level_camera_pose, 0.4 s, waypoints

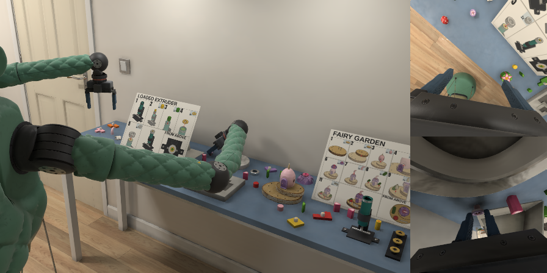R 47 767 1775, -62 71 34, -49 0 -87, 26. L -476 523 1709, 0 100 0, 100 0 -7, 110. Base. Camera 795, 1 36 93, 100 -2 0
R512692694438571534451500413026 L381631677500600500600500493110 B500500500

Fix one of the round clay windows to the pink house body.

R508667672439571535430471435023
